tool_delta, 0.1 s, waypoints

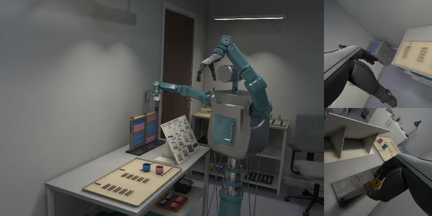R -25 468 2412, 1 100 0, -3 0 -100, 35, tips 15 22 124, 21 72 125, 4 72 125. L 248 125 1571, 0 100 0, 84 0 54, 96, tips 15 12 123, 21 -106 124, 4 -106 125. Base. Camera 750, 1 18 98, 100 -4 0

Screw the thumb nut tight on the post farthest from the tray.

R500500500500499501490t500505500i500496500m500495500 L500499500500500500500 B500500500
